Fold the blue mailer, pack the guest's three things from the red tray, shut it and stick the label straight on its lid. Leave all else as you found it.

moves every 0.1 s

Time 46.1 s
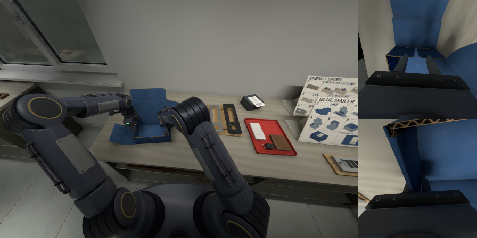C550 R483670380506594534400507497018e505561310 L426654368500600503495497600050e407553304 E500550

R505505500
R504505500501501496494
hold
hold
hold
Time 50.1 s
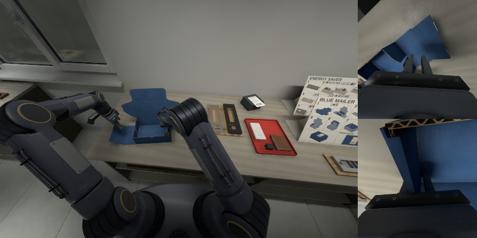C550 R484671380509594533401510497030e504562309 L404651365520598496420519557020e400555299 E500550

L483503498497482496495
L483503498497482496500
L483504498497482495495
L484504499497483495500
L482503499497482496500
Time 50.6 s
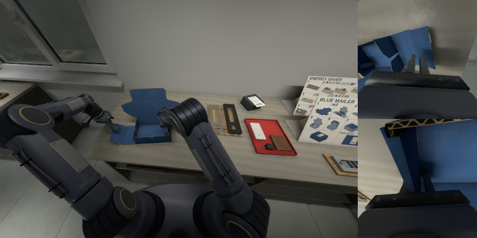C550 R484671380509594533401510497030e504562309 L394653364529596499408528527010e396558299 E500550

L482503499497482496500
L483503498497482496490
L483503499497482495500
L481505499497483494500
L477516499498489489500
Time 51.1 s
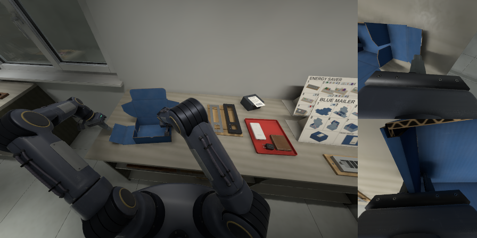C550 R484671380509594533401510497030e504562310 L385655364537593504407538496000e392563299 E500550

L475527498500496484500
L486537499501500480500
L506536500502501479500
L533524502502500481500
L548505503502500484520
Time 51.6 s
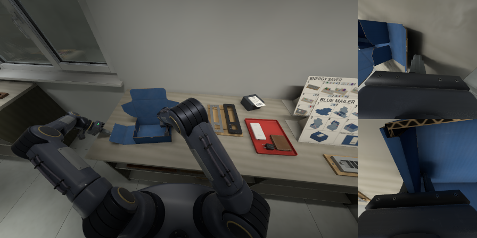C550 R484671380509594533401510497030e505562309 L385670364564576505424564496000e381585302 E500550

L541490503501500490500
L526484501500500496540
L516481501500500500540
L519480501500500500540
L523479501500500500537
